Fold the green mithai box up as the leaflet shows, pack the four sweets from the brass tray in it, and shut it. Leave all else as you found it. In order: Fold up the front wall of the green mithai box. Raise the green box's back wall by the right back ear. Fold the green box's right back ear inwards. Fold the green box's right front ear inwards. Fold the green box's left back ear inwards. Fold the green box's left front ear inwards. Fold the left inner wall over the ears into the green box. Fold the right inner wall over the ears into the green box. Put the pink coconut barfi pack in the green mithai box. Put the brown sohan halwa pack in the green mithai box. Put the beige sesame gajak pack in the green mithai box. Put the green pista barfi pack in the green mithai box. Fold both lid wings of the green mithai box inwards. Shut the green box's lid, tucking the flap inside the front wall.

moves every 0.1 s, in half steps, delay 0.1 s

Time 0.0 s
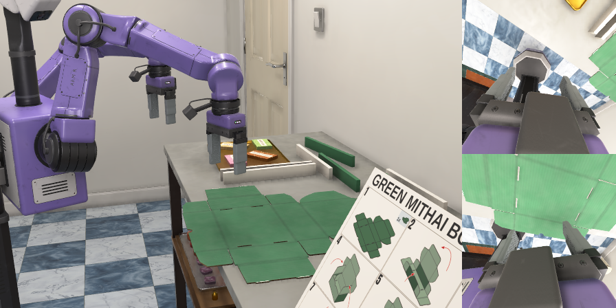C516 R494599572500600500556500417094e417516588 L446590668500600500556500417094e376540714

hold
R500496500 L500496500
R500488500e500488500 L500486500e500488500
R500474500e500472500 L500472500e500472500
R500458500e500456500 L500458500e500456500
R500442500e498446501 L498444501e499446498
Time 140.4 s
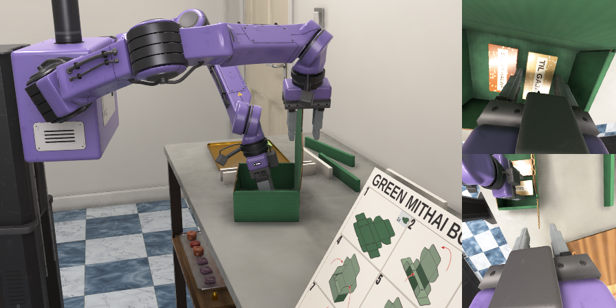C516 R537577556499595531600500504043e467522493 L521627590525597498492500400066e474524650

L500492500
L500454500
L500410502500498500500e483450525
L499374504500494498500e475432533
L498362514500488500500e470428538
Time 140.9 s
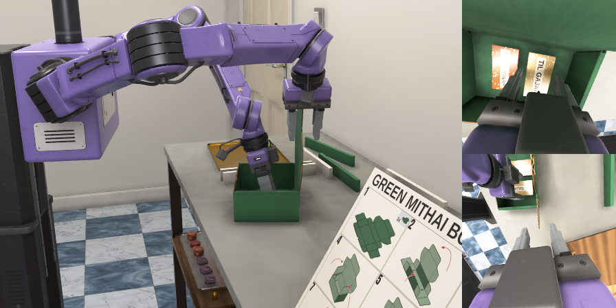C516 R537577556499595531600500504043e467522493 L521620590526597498493500400066e472518652

L500382549500476500500e467430549
L502412589500464500503e464436561
L503450625500456500500e465446572
L505478644500452500500e466458576
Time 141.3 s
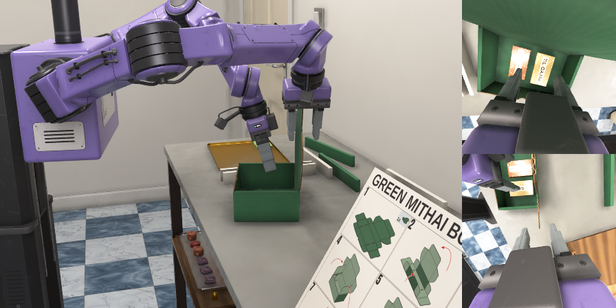C516 R537577555499595531600500505043e467522493 L521602598526596501506500400069e467507661

L504496654500450502500e469470575
L504508656500450502500e469478573
L504512656502448500500e470484569
L504514656502448500503e471490567
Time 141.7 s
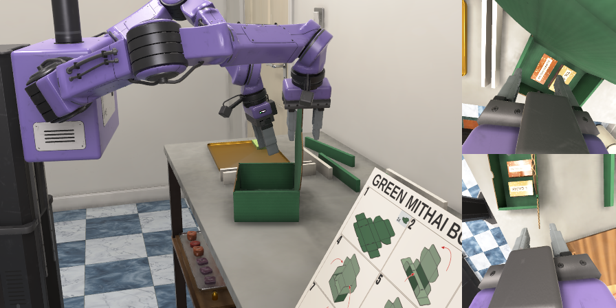C516 R537577556499595531600500505043e467522493 L522601621525597508531499405069e462503673

L504514656502448500500e471494565
L503512658500450500500e470496562
L502512655500450500500e470498561
L502510655500450500500e471502557
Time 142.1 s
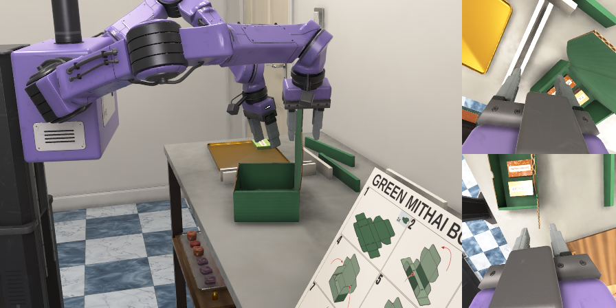C516 R537577556499595531600500504043e467522493 L523603643522597514553500415072e458502680

L502510655502448500500e474506555
L502510655502448500503e475510551
L502508653502450500500e475512549
L502508653502450500503e478516546
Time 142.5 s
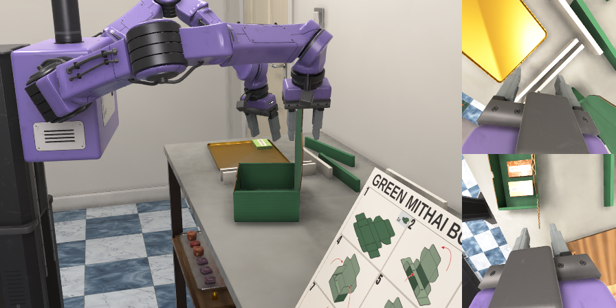C516 R537577556499595531600500504043e467522493 L523605670517597520576500436075e453503692

L502506653500450500500e480518545
L502506655500450500500e483522541
L500504655500450500500e486524538
L500504653502450500500e492528533
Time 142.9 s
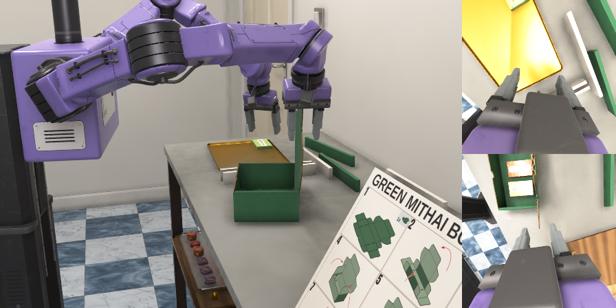C516 R537577556499595531600500504043e467522493 L524606693511597523591500458076e450507698

L500502653502450500500e496532530
L503502651502450500503e501538527
L502502653502450500500e506542524
L501502651500450500500e511548521
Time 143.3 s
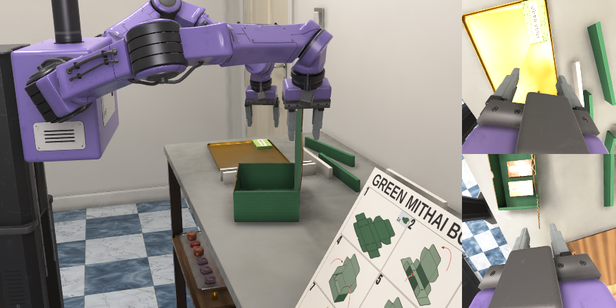C516 R537577556499595531600500504043e467522493 L524606714505597525598500481079e449510702

L501502643500452500500e517552515
L500502628500458498500e519554513
L500500591502470499500
hold
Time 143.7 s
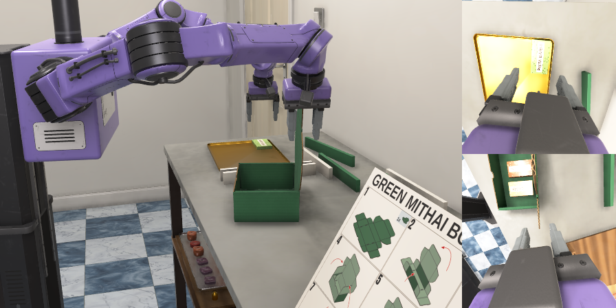C516 R537577556499595531600500504043e467522493 L524607737498597525600501507079e451518705

hold
hold
hold
L502500500
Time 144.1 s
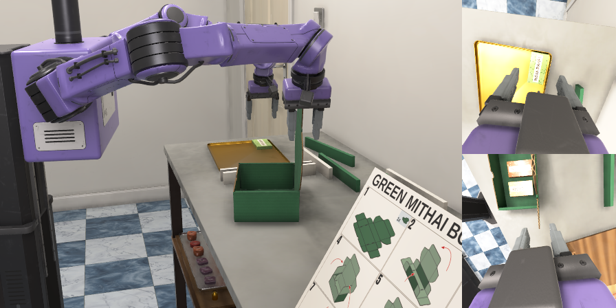C516 R537577556499595531600500504043e467522493 L524606743496597526599500514079e452521705

hold
hold
L499534498500500500497
L495566497
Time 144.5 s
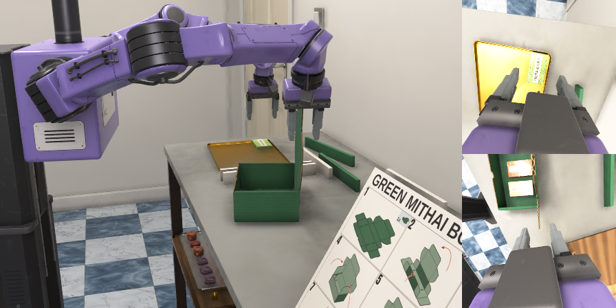C516 R537577556499595531600500504043e467522493 L525607743496597526599500514076e453522705

L495590497500502500497
L497594497
L499584498500502500497
L499570498
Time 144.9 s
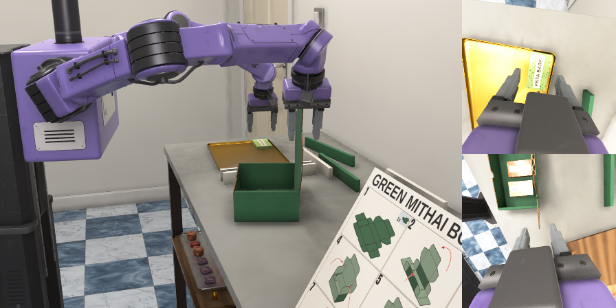C516 R537577556499595531600500504043e467522493 L524621743496597526599500514070e456528705

L498554500500500500497
L498542500
hold
L500514500
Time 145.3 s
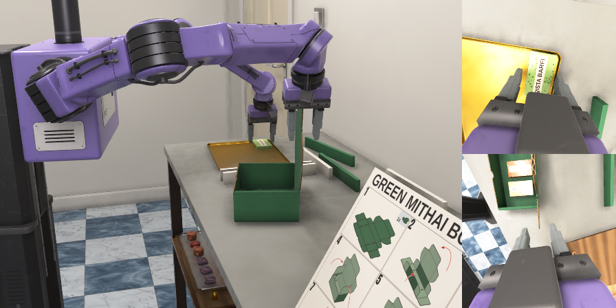C516 R537577556499595531600500504043e467522493 L524629743496597526599501514067e458533704

hold
hold
hold
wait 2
L500500500500500500497
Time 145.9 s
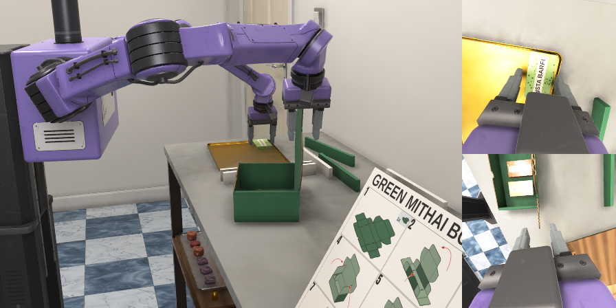C516 R537577556499595531600500504043e467522493 L524629743496596526599500514067e458533704

hold
L500500500500500500497
hold
L500500500500500500497
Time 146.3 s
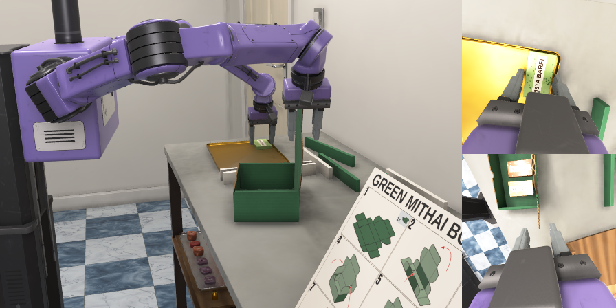C516 R537577556499595531600500504043e467522493 L524629743496596526599500514061e458533704

hold
L498500500500500500497
hold
L498500500500500500497
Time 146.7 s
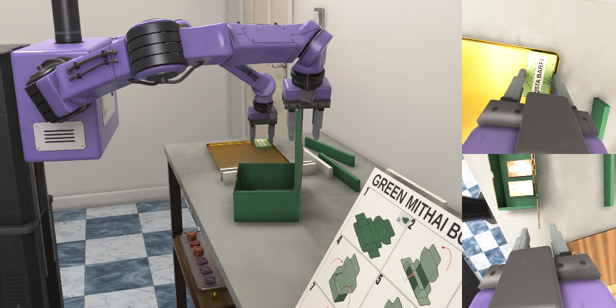C516 R537577556499595531600500504043e467522493 L524629743497596526599500514055e458532704

hold
hold
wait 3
L500462500500502500500e487480509
L499426496500506500500e475458516
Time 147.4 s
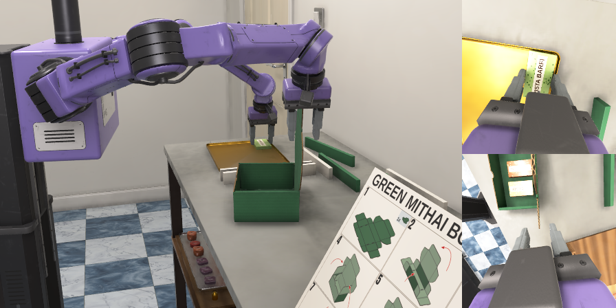C516 R537577556499595531600500504043e467522493 L524629743496596526599500514054e458532704

L501400471500520500500e461428515
L497398439500534500500
L494418403500546500500
L492442378500552502500
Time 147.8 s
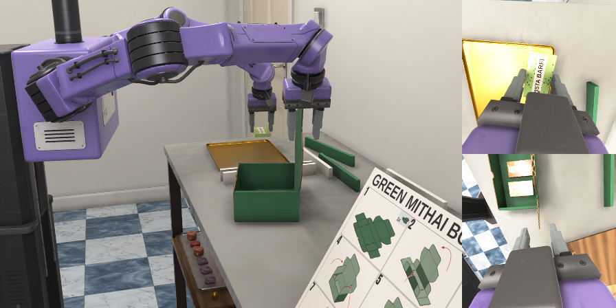C516 R537577556499595531600500505043e467521493 L524614736501597526600499499054e452520706

L489464363500554502500e469436490
L489476355500556502500e477448486
L488484352500556500500e484456483
L488488351500556500500e491462479
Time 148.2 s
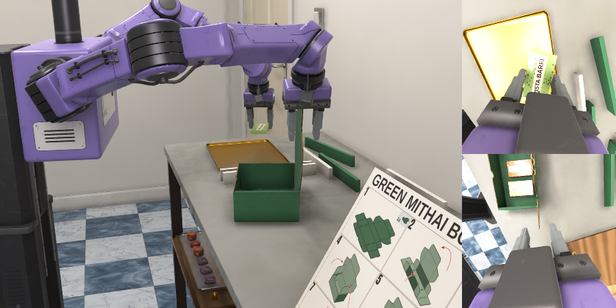C516 R537577556499595531600500505043e467522493 L522609714508596525595500470054e447510704

L489490349500556500500e498466475
L489492349500556502500e505472472
L489492349498556501500e510476469
L488492351498556501500e513478466
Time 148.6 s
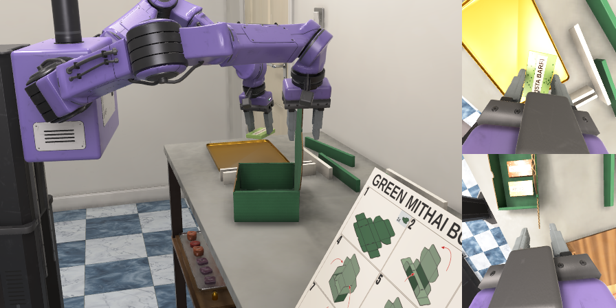C516 R537577556499595531600500504043e467522493 L521607691515596522582500443054e448505700

L490492351498556500500e518482463
L491490349500554500500e522486460
L493492348500554500500
L493492348500556500500
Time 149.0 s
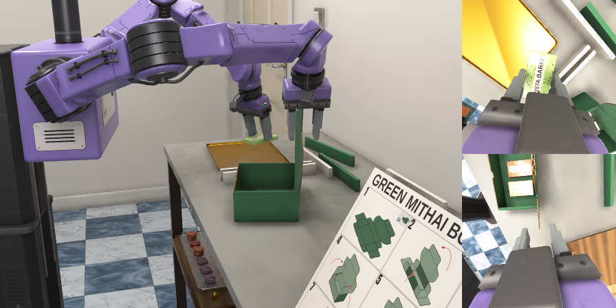C516 R537577556499595531600500505043e467522493 L520606667521596517562500422054e451503693

L497494349498556501500e533498451
L497494349498556501500e536504449
L502494348498554500500e539510446
L503496348500554500500e541516442
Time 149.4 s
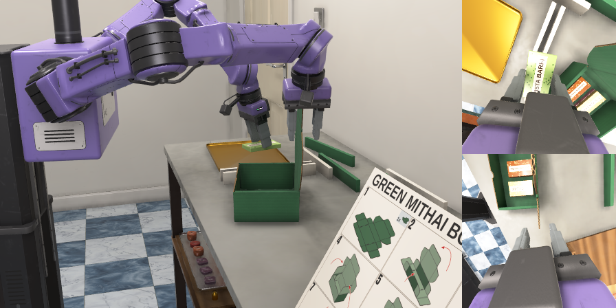C516 R537577556499595531600500504043e467522493 L519605644524597510536500407054e456503685

L507496349500556500500
L511498350500556500500
L516500357498552500500e543530437
L516502372498546500500e540534442
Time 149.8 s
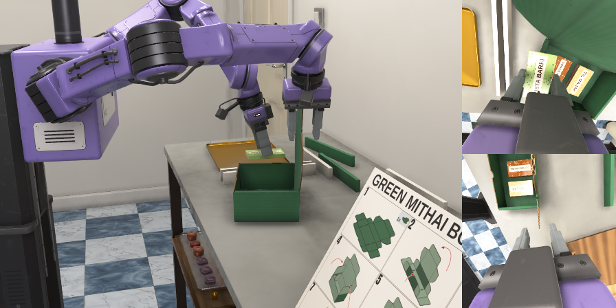C516 R537577556499595531600500504043e467522493 L521605621526597503507501400054e463506674

L511502410498532500500
L506500450
L503500480498508500500
L501498494
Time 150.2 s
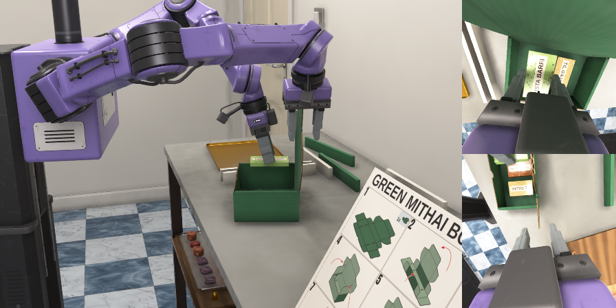C516 R537577555499595531600500504043e467522493 L522605610526597499494501400054e466509669

hold
hold
L502528499
L502558499500502500500
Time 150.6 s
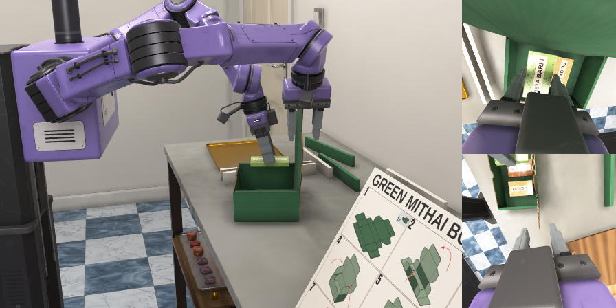C516 R537577556499595531600500505043e467522493 L523606609526597498493500400054e467510669

L502582500e523540481
L500590500e525546482
L500578500
L500564500
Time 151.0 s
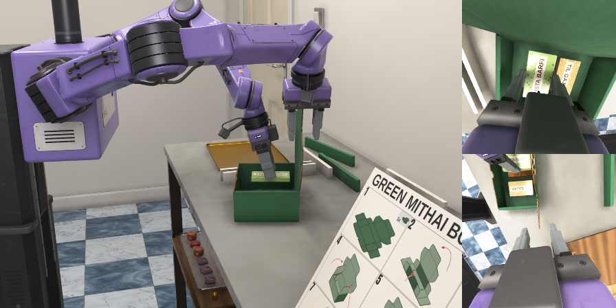C516 R537577556499595531600500504043e467522493 L523617609526597498492500400054e470514667

L498548500
L498538500
hold
L500514500500500500511
